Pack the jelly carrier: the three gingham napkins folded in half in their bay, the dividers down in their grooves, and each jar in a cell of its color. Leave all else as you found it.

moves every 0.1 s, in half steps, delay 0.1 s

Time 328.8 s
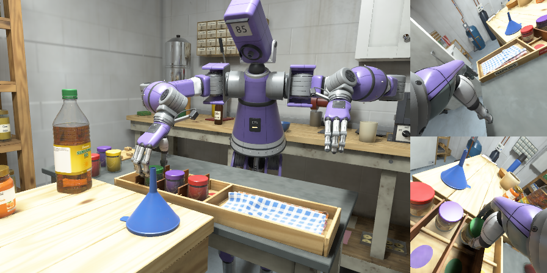C511 R460567451500600500445500416058t515510624i521582626m504583626r487576622e443516542 L586546454497600492539509592096t515512623i521394624m504394625r488393621e663504517

Rt500494500i500507500m500506500r500514500
Rt500498500
Rt500501500
Rt500501500
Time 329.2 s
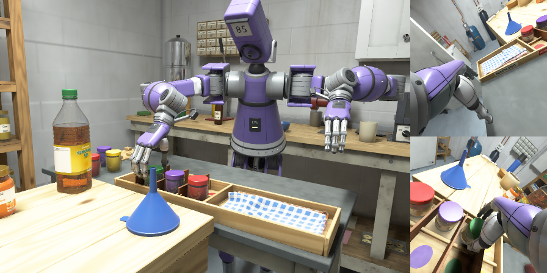C511 R460567451500600500445500416070t515504625i521589626m504589626r487590622e443516542 L586546454497600492539509592096t515512623i521394624m504394625r488393621e663504517

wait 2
R500492500
R500482500
R500470502
R496464504
R482460520e484476518
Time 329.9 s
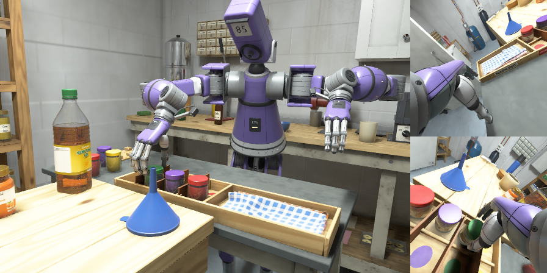C511 R460563451500600500445500416070t515504625i521589626m504589626r487590622e443514542 L586546454497600492539509592096t515512623i521394624m504394625r488393621e664504517

R468462538e471476542
R456476555e464484556
R452492560
R445500567
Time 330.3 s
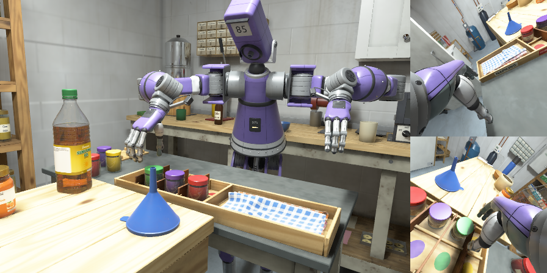C511 R453556460500600500445500416070t515504625i521589626m504589626r487590622e436511552 L586546454497600492539509592096t515512623i521394624m504394625r488393621e664504517

R440502573
R437502580
R433502582
R431502584
